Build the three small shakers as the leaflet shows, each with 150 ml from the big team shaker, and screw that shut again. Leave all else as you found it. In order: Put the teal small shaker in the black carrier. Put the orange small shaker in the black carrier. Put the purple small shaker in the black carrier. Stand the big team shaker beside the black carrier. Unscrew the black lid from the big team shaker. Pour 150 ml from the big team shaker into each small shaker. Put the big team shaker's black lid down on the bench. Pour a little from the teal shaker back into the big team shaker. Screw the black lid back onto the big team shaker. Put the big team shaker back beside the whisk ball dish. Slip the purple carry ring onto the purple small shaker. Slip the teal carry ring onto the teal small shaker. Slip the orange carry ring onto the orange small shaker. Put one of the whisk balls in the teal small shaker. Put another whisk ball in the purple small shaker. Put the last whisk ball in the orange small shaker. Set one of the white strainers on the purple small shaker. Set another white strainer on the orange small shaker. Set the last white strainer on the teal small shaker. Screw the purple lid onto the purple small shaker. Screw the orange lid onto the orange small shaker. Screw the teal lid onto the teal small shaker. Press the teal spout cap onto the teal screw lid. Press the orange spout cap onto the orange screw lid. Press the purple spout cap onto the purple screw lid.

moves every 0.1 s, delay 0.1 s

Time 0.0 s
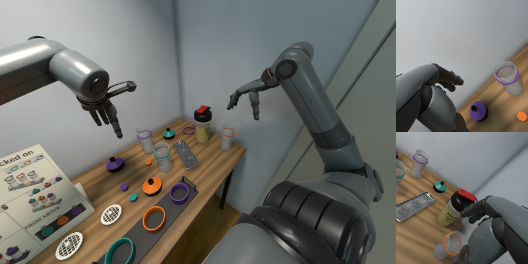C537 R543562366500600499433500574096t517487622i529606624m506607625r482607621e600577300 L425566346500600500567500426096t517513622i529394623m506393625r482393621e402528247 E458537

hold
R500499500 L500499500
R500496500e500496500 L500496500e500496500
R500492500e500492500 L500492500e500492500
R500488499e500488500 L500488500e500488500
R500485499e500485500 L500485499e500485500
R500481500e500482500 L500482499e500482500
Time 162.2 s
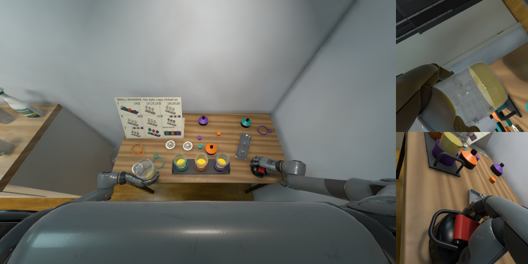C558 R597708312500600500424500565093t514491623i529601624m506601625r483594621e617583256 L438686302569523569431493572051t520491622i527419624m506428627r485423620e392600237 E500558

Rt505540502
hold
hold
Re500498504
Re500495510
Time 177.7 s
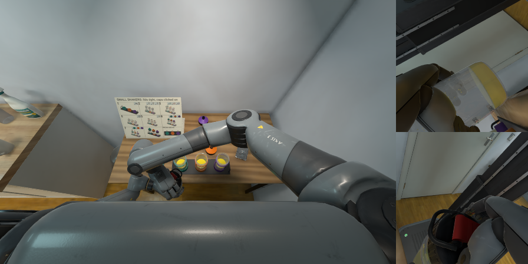C558 R469658281502600503558502418092t517489622i528598625m506598626r483594621e533580303 L474693286586523545455493589050t519490622i527419624m506428627r485423620e400607240 E500558

R499501500i499473502m498485500
R500502499i499473502m498485500
Ri499473502m498485500
R501501500i499473502m498485500
Ri499473502m498485499
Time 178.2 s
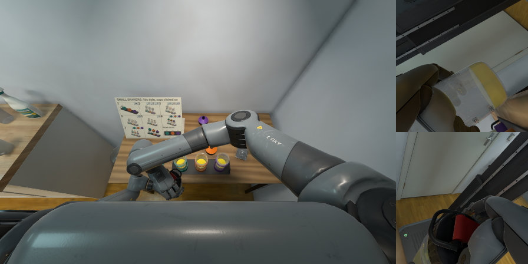C558 R469658281502600503558502418092t517489622i528598625m506598626r483594621e532580303 L474693286586523545455494589050t520490622i527419624m506428627r485423620e400607240 E500558

Ri499472502m498485499
R501499501i499472502m498485500
Ri499473502m498485500
R502499501i499473502m498485500
R502499500i499473502m498485500
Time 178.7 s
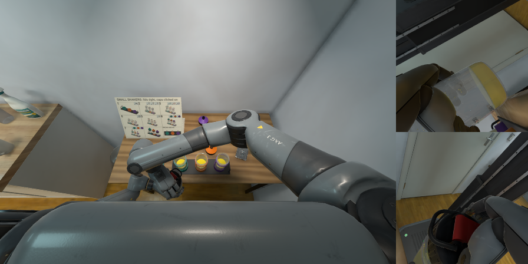C558 R469658281502600503558502418092t516489622i528598625m506598626r483594621e533580303 L474693286586523545455494589050t519490622i527419624m506428627r485423620e400607240 E500558

R501500500i499472502m498485500
R500501500i499472502m498485500
R500502500i499472502m498485500
Ri499472502m498485500
R501501499i499472502m498485500
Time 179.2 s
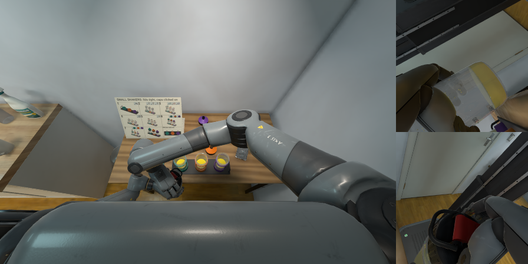C558 R469658282502600503558502418092t516489622i528598625m506598626r483594621e533580303 L474693286586523545455494589050t520490622i527419624m506428627r485423620e400607240 E500558

R500501500i499472502m498485499
Ri499472502m498485499
R500501500i499472502m498485500
R500501499i499472502m498485500
R500502499499501499500i499472502m498485500
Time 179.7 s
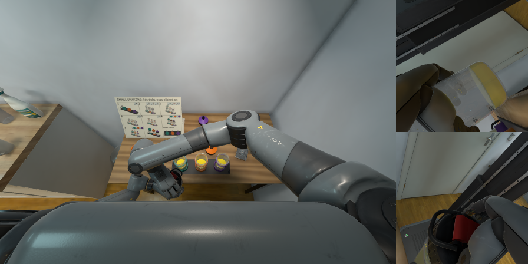C558 R469659282502600503558501418092t516489622i528598625m506598626r483594621e533580303 L474693286586523545455494589050t519490622i527419624m506428627r485423620e400607240 E500558

R500502500499501498500i499472502m498485500
R499501500498500498500i499472502m498485500
R499501500498501497500i499472502m498485500 Lt501456490
R500501500498501497500i499472502m498485500
R500502500498500497500i499472502m498485500
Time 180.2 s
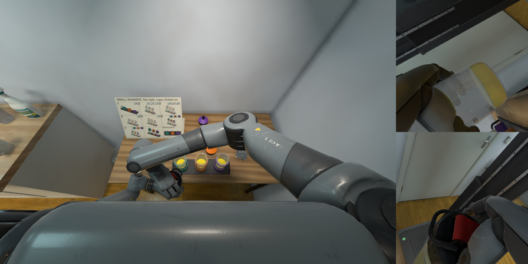C558 R469660282506600500556497417092t516489622i528598625m506598626r483594621e530581302 L474693286586523545455493589050t519491622i527419624m506428627r485423620e400607240 E500558

R500502500498501497500i499472502m498485500
R500502499498501497500i499472502m498485500
R500502499498501497500i499472502m498485499
R501502500498501497500i499473502m498485499
Ri499473502m498485499
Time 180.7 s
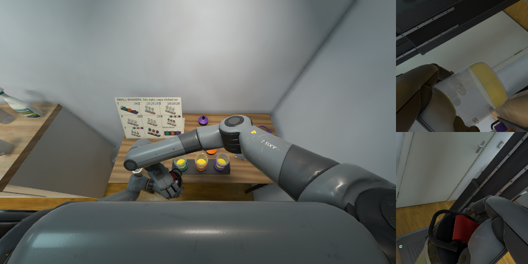C558 R469661282511599497555491417092t516489622i528598625m506598626r483594621e527582300 L474693285586523546455493589050t519491622i527419624m506428627r485423620e400607240 E500558

R501502500499500498500i499473502m498486500
Ri499473502m498486500
R501502499i499473502m498486500
R501502499500501500500i499473502m498485500
R501502499i499473502m498485500
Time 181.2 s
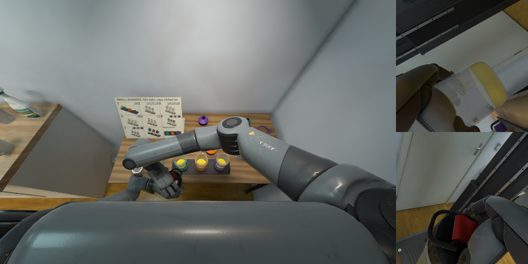C558 R469661282513599496554489417093t516489622i528598625m506598626r483594621e526582299 L474693285586523546455493589050t520491622i527419624m506428627r485423620e400607240 E500558

Ri499473502m498485500
R501502500500501499500i499473502m498486500
R501502500501501499500i499473502m498486500
R501502500501501500500i499473502m498485500
R502502500501501500500t503537503i499473502m498485500
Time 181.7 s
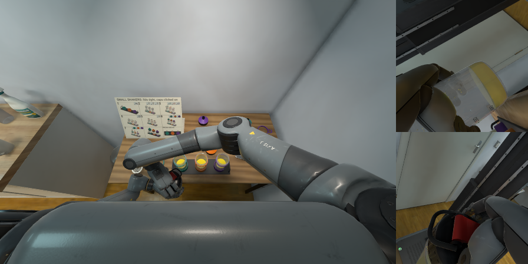C558 R469661282513599497553491416092t516489622i528598625m506598626r483594621e527582299 L474693286586523546455493589050t520491622i527419624m506428627r485423620e400607240 E500558

Ri499473502m498485500
R500500500500500500500i499473502m498485500 L500499500500500500500
Ri499473502m498485500
Ri499473502m498485500
Ri499473501m498485499
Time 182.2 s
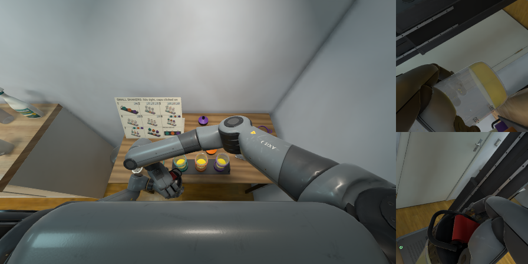C558 R469661282512599498553492415092t516489622i528598625m506598626r483594621e527582300 L474693286586522546455493589050t520491622i527419624m506428627r485423620e401607240 E500558

Ri499473501m498485499
R501501500500502500500i499473502m498485500
R501502500501508499500i499473502m497485500
R500503500502517499500i499473502m497485500
R501503500503527499500t504537503i499473502m497485500
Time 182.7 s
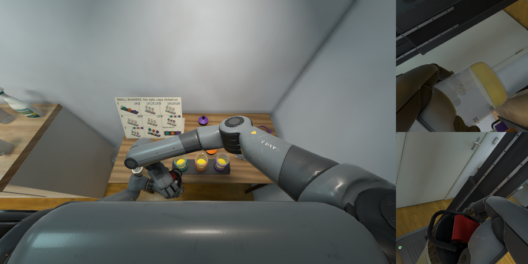C558 R469661282512599497548492413092t516489622i528598625m506598625r483594621e528582300 L474693286586522546455493589050t520491622i527419624m506428627r485424620e401607240 E500558

R501503500504535499500i499473502m497485500
R501502500505542499500i499473502m497485500e539505508 Lt499456489
R501502501506548499500i499473502m497485500
R501502501506550498500i499473502m497485500
R501502501506550498500i499473502m497485500
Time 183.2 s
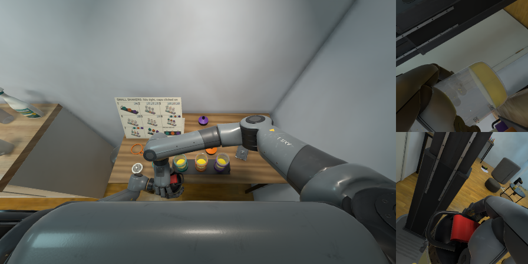C558 R468662282511599498482500402092t516489622i528598625m506598625r483594621e546585303 L474693286586521546455493589050t521490622i527419624m506428627r485424620e401607240 E500558

R501502501506550498500i499473502m497485500
R501503501506551499500i499473502m497485500
R501503500506550499500i499472502m497485500
R502503500506550499500i499472502m497485500 Lt497456490
R502504500506550498500i499472502m497485500
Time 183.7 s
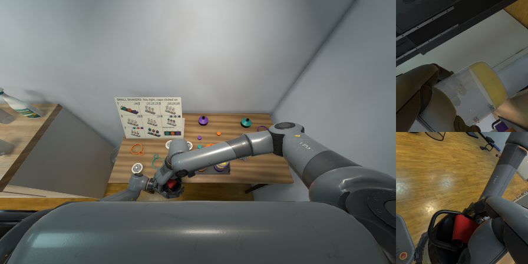C558 R468662282512599498410510457092t516489622i528598625m506598625r483594621e569590298 L474693286587522545455494589050t521490622i527419624m506428627r485424620e401608240 E500558

R501504500506550498500i499472502m497485500
R502504500507551497500i499472502m497485500
R502505501507551497500i499472502m497485500
R502505501507550497500i499472502m497485500
R503505500507550497500i499472502m497485500
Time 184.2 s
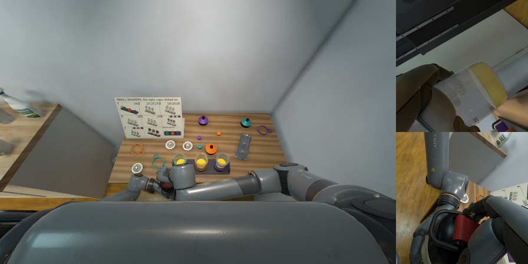C558 R467662283511599496413511548093t516489622i528598625m506598626r483594621e574611272 L474693286586522545455493589050t520491622i527419624m506428627r485424620e401607240 E500558

R503505500506551496500i499472502m497485500e465520456
R503504500506548496500i499472502m497485500e461513463
R503504499505540497500i499472502m497485500e465508471
R502504499503530498500i499472502m497485500e473504480
R502503500501516498500i499472502m497485500
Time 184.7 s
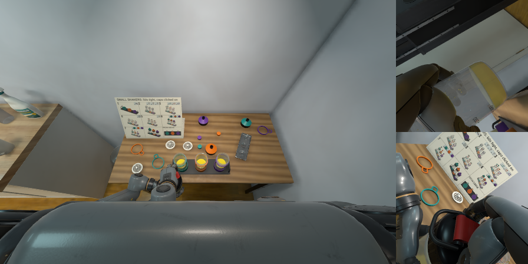C558 R468662283511599498481504598093t516489622i528598625m506598626r483594621e557620250 L474693286586522545455494589050t520491622i527419624m506428627r485424620e401607240 E500558

Ri499472502m497485500
Ri499472502m497485499
Ri499472502m497485499
Rt503526504i500480502m498490500
R501503499t501507502i500494501m499497500
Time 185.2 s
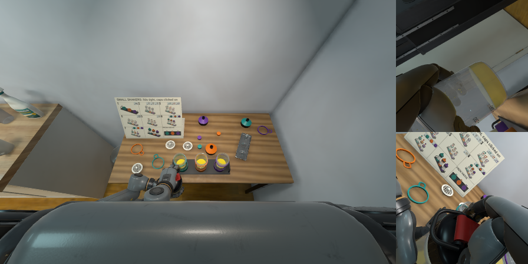C558 R468662283511599498495503600092t516489622i528598625m506598626r483594621e553621247 L474693286586522545455493589050t520491622i527419624m506428627r485424620e401607240 E500558

R501503499500501499500t500499500i500501500m500501500r500501500
Rt500499500m500501500r500502500
Rt500499500i500501500m500502500r500503500
Ri500500501m500502500r500503500
Rt501497499i500504499m500507499r499508500
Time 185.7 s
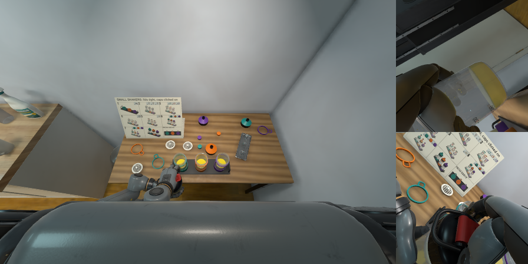C558 R468662283512599498496503600096t516485621i529602624m506600626r483596621e553621247 L474693286586522546455493589050t520491622i527419624m506428627r485424620e401607240 E500558

Rt501492496i501509496m500512496r499515497
Rt501490494i502514492m500513494r498516495
Rt501494496i502514492m500508496
Rt500500499i501513492m500504498
Rt500501500i500504497
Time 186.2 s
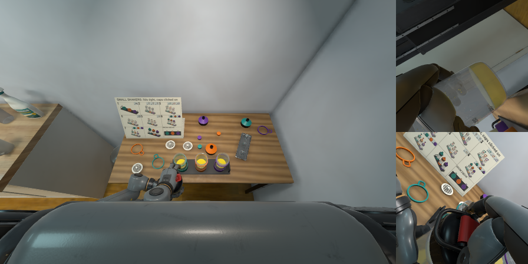C558 R468663283512599498496503600096t517478617i530615620m506614621r481614617e553621247 L474693286586522546455493589050t519491622i527419624m506428627r485423620e401607240 E500558

R501498501i500500499
R500491500
R500482500500498500500
R500469499499491500500i500503498
R501463498498482500500
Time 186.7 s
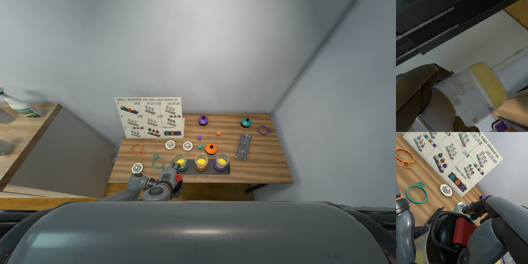C558 R468659283512599498495503600096t517479617i530614620m506615620r481615616e553621247 L474693286586522546455493589050t519491622i527419624m506428627r485423620e401607240 E500558

R502476499495467501500e526495524
R501492501494454501500e538491534
R501499501494448501500e540486537
R500500501493447502500
R499500501493448502500
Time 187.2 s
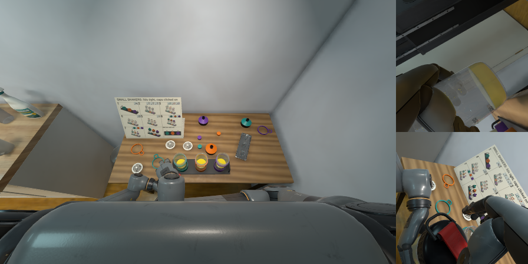C558 R469648282513599498433510574096t517479617i530613620m506615620r481615616e567617261 L474693286586522546455493589050t519491622i527419624m506428627r485423620e400607240 E500558

R499500500493448502500
R499500501493448502500
R499499501493448502500
R500500501492448501500 Lt500456490i499520498
R499500501492448501500e476469540
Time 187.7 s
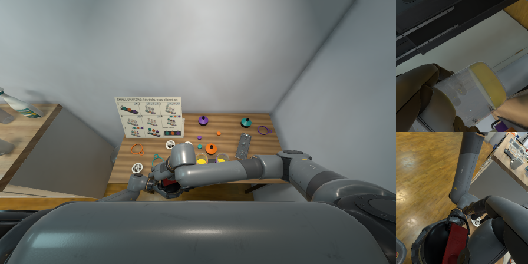C558 R469649282512599499402512483096t517479617i530613620m506615620r481615616e575601286 L474693286586522546455493589050t519491622i527419624m506428627r485423620e400607240 E500558

R498499501492448502500
R499499500493448501500
R499499499493448501500
R499500499493448501500
R499500500493448501500
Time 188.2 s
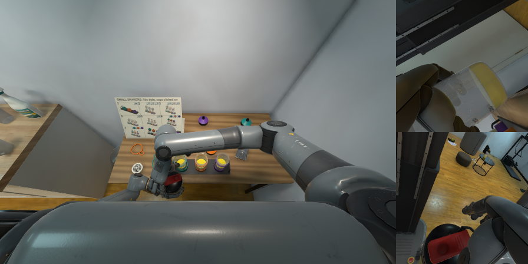C558 R469649282512599498462503408096t517479617i530613620m506615620r481615616e556588302 L474693286586522546455493589050t519491622i527419624m506428627r485423620e400607240 E500558

R499504499494451500500
R500521497495463500500
R501535497497477499500e471502489
R502533498499490499500e482504491
R501522500
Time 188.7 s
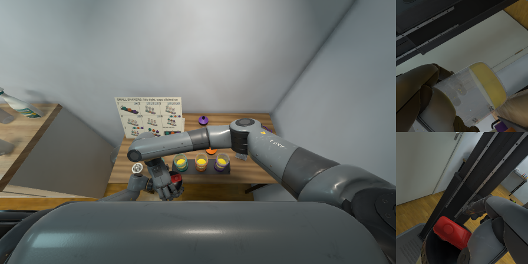C558 R469657282512599497537492407096t517479617i530613620m506615620r481615616e534585300 L474693286586522546455493589050t519491622i527419624m506428627r485423620e401607240 E500558

R501511500
R501503500501500501500
R500500500
hold
R502499499t500503502i499492503m500496502r500496502
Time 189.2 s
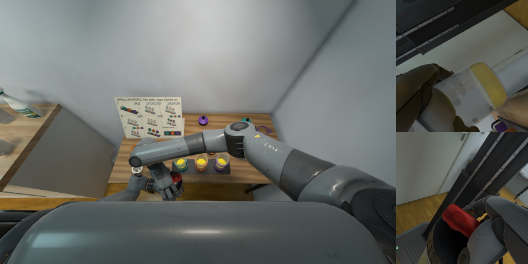C558 R469663282512599497539493408096t517479617i530613620m506615620r481615616e532587298 L474693286586522546455493589050t519491622i527419624m506428627r485423620e400607240 E500558

R509499496t500509505i498485505m500490505r501491505
R514500495t500512505i498484503m500488504r501488504 Lt501456489
R510500496t500501500i500498500m500488502r501489503
R505501497t501493497i500504499m500489501r501489501
Rt501491496m500488500r501488500
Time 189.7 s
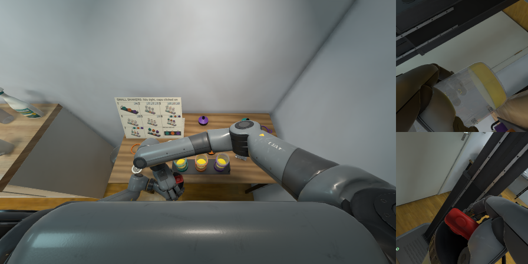C558 R472663281511599498539494408096t516481619i528597625m506603624r482603621e536587300 L474693285586523545455492589050t518490622i527419624m506428627r485422620e400607239 E500558

Rm500488500r501489500
Rt501516506i499493502m500500499r500498500
Rt501522509m500504500 Lt503456490
Rt502523509i500493501m500503500
Rt501517506m500496500
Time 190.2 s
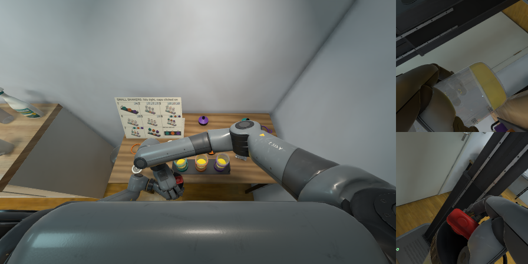C558 R473663281512599498539494408096t516477617i528599626m506597624r483593621e536587300 L474694285586523545455492589050t518490622i527419624m506428627r485422620e400607239 E500558

Ri500495501m500493500
Rt501513504i500496501
Ri500495501m500493500
Rt501512503i500494501m500492500
Rt501514504i500494501 Lt505456489
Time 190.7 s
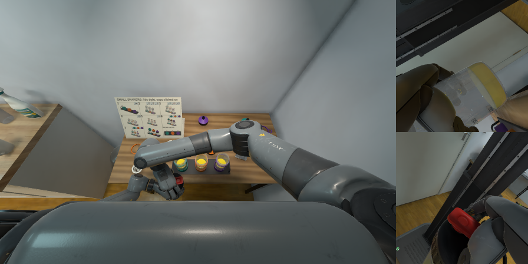C558 R473663281512599498539494408096t516484620i528598626m506598625r483594621e536587300 L474693285586523546455491589050t518490622i527419624m506428627r485422620e400607239 E500558

Rt501515504i500494501m500492500
Ri500493502m500491500
Rt500515504i500492502
Rt500516504i500491502m500490500
hold
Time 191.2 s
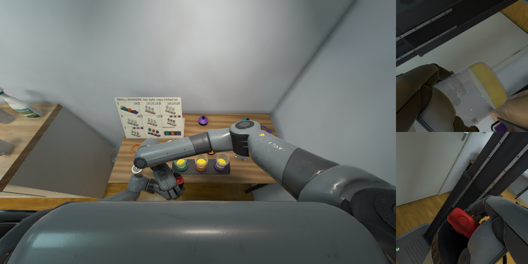C558 R473663281512599498539494408096t516485621i528598626m506597625r483594621e536587300 L474693285586523546455491589050t519490622i527419624m506428627r485422620e400607239 E500558

Rt501518504i500489501
Rt501519505i499488502m500490500
Rt501520505m500489500
R501501497500503500500
R501501497501513499500t501523505i499488502
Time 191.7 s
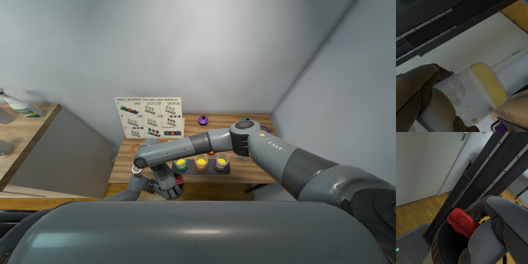C558 R473663281512599498539493408096t515484620i528596626m506597625r483594621e536587300 L474693285586523546455490589050t519490622i527419624m506428627r485422620e400607239 E500558

R501501497502525499500t501525506i499487502m500489500
R501502498504537499500
R501502498506546499500t503525505i499485502m500488500e545507501
R501502499507550499500t504527506i499484502m500486500
R501503499508550499500t505526505r500495500
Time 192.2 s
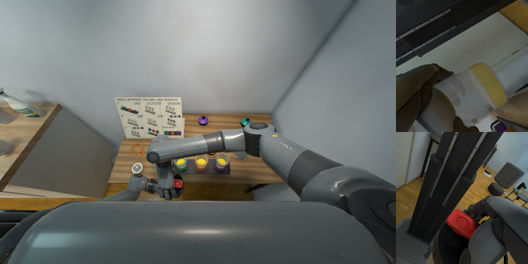C558 R472662279513599496487498401094t513486621i528596626m506598625r483594621e550590300 L474694285586523546455490589050t519490622i527419624m506428627r485422620e400607239 E500558

R501504500508551498500t505526505i499484502m500484500
R502504502509551498500t506527504i499482502
R502505502509551497500e538520470
R504506502509551496500t505528504i499482502m499482500r500494501e530529459
R505507502509551494500e520534449
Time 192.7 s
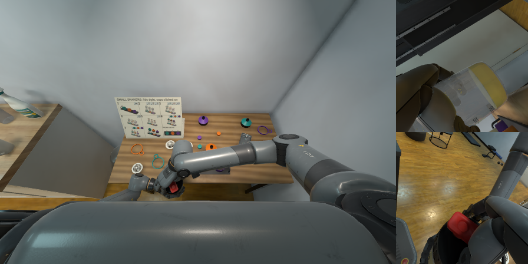C558 R470662279509599494412505452092t515490622i528596626m506600624r483595621e573597291 L475693286586521546455490589050t520490622i527419624m506428627r485423620e401608240 E500558

R505507502508548493500t503529503i499480502m499480500
R506507501507536493500t502529503i499479502r500494500
R507508501505524493500t502530503i498478502m499479500
R507508501504519493500t502531503i498477502
R507508501503518492500i498476502m500478500
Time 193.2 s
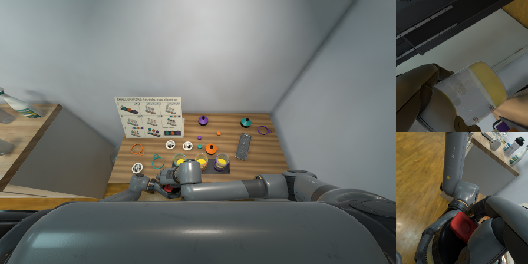C558 R469662280506600496404506526091t517491623i528597626m506600624r483595621e579612266 L475693286586521546455492589050t521490622i527418624m506428627r485423620e401608240 E500558

R507508500502518492500t501532502i498475502m500477500
R507508500502519492500t500533502i498474502
R507508499502522492500
R507508499502526493500 L493498501
R506508500502528493500 Lt501457490i498522497
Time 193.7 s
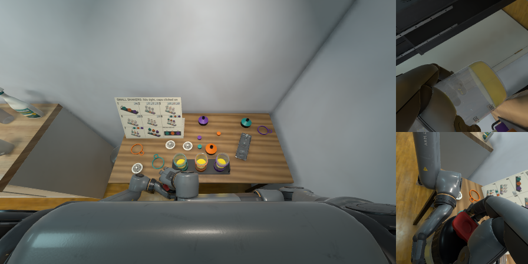C558 R469662280506600498417506555091t518492623i528598626m506601625r483595621e576616256 L475693285586522546455492589050t521490622i527418624m506428627r485423620e401608240 E500558

R507508500502527492500e478509478
R507508499502527493500t498533502i498473502m500476499r500493501e477507480
R507508499502528493500e476506480
R507507499501528494500 Lt501457490
R507507498501527494500
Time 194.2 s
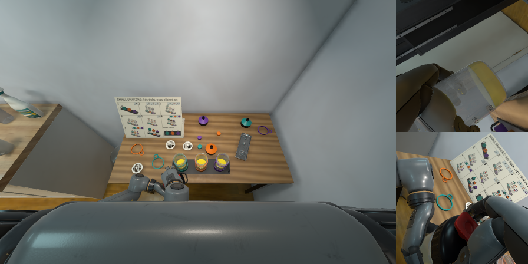C558 R469662281507600498454505589091t518492623i528598626m506600625r483594622e566620244 L475694285586523546455491589050t520490622i527419624m506428627r485423621e401607239 E500558

R506507498502527494500t497534502i499473502r500496500
R506507498502525495500
R506507498501515495500
Rt496534502i499475501r500496500
Ri499475501
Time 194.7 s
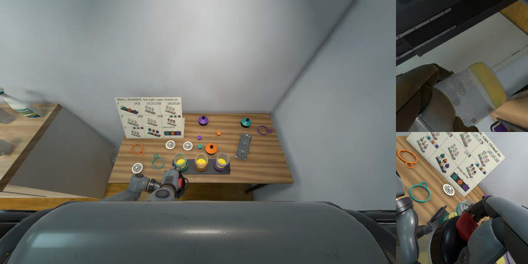C558 R470662281509600498494503600091t518490623i528596626m506599625r483593622e555621235 L475694285586523546455490589050t518490622i527419624m506427627r485422620e401607239 E500558

R507507498500501497500i499475501r500495500
Ri499476502
Ri499476502m500479499
Rt498524503i499483502m500485500r500497500 Lt505457490i498520498r500506500
Rt499507502i500495501m500496501r500499500
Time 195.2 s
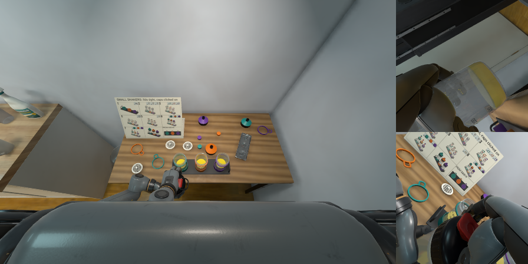C558 R470662281509600498495502600091t517490622i528596626m506598626r483593622e554621235 L475694285586524546455490589050t518490622i527419624m506427627r485421620e400607239 E500558

Rt500499500i500500499m500501500r500501500
Rt500499500i500501500m500501500r500502500
Rt499499500m500501500r500502500
Rt499498499i500498501m500501500r500503500
Rt499496498i500499500m500505499r499508500
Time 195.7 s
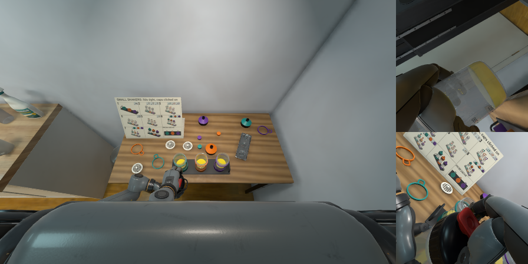C558 R471663281511599498495502600096t517487622i529604624m506602626r483595622e554621235 L474694285586524546455490589050t519490622i527419624m506427627r485422621e400607239 E500558

Rt499491495i501506496m500513495r498516496
Rt500491495i501510494m500513494r498516495
Rt500495497i501509494m500508496r499511495
Ri501507495 L499499501498500499500
R500500500i500504498r500502499 L500499500m500528491r500506499
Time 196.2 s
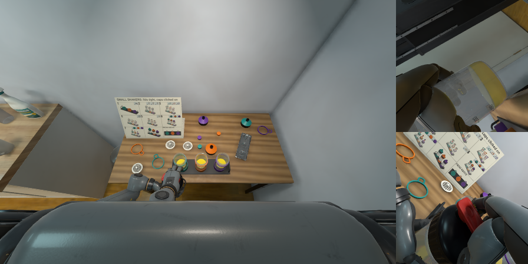C558 R471664281512599498495503600096t517478617i530615617m506615620r481613617e554621235 L474693286586523546455492589050t521490622i527419624m506428627r485423621e400607240 E500558

R500498500t500501500i500499501
R500491500i500496503
R500483500500498500500
R502472499499492500500e506500506
R504468498497483500500i500499501e515500512
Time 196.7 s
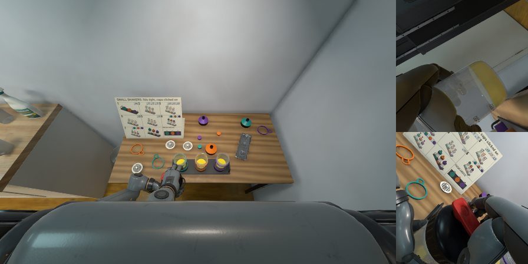C558 R471660281512599498494503600096t517479617i530615618m506615620r481615616e554621235 L474693286586523545455494589050t522490622i527419624m506428628r485424621e400607240 E500558

R502480499496469501500e526499519
R501494500495458501500e535496527 Lt499456489i498521497
R501500501494454501500e536492533
R500500501494453501500
R499500500494453501500
